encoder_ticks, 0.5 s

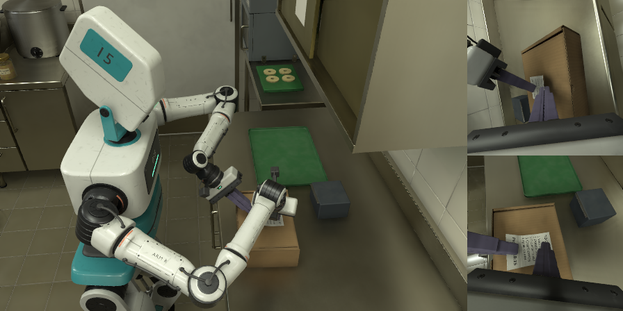R joints 70 25 -66 92 -100 75 -15, 518 15 951, 13 51 -85, 97 -25 0, 0. L joints 93 21 -102 132 -141 91 24, 442 20 961, 71 -13 -69, -70 -4 -71, 0. Torso joints 361. Base. Camera 399 -917 1916, -2 79 -61, 100 2 0
2849,2337,1303,3094,914,2903,1872,0,3101,2292,885,3549,445,3078,2322,0,361,0,0,2048

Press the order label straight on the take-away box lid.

2841,2334,1296,3086,908,2898,1866,0,3099,2294,889,3549,449,3078,2326,13,360,0,0,2048
